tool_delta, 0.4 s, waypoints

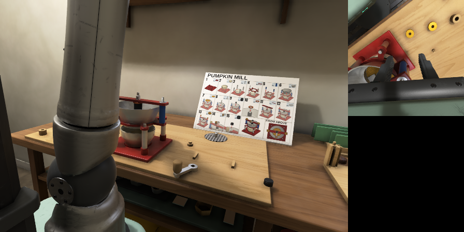R -246 122 673, 0 100 1, -63 0 77, 49. Base. Camera 1117, 1 26 97, 100 -5 0

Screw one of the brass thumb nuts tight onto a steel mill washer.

R519516622500500448500 B500500500
